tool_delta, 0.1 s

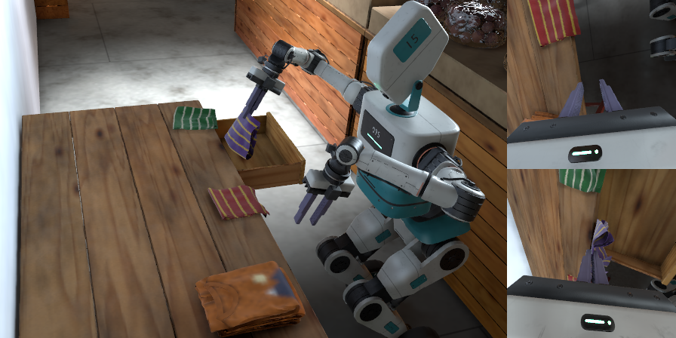R 26 945 1853, -45 84 -30, 83 52 22, 4. L 202 983 1313, -32 94 11, 91 28 30, 40. Base. Camera 1864, 3 53 85, 100 -6 0

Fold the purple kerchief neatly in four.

R510510511502500501502 L500500500 B500500500
